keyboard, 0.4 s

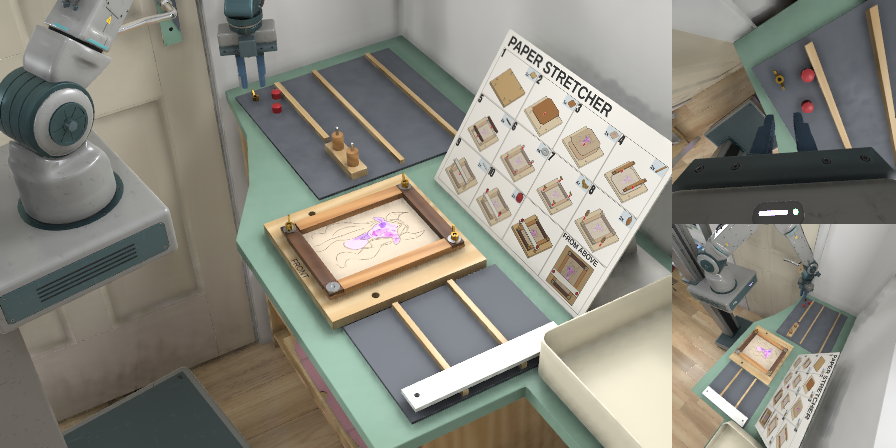R -231 985 1627, 0 100 -1, 100 0 8, 24. Base. Camera 1065, -4 64 76, 100 7 0

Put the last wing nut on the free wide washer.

> a5 f30 w34 q18
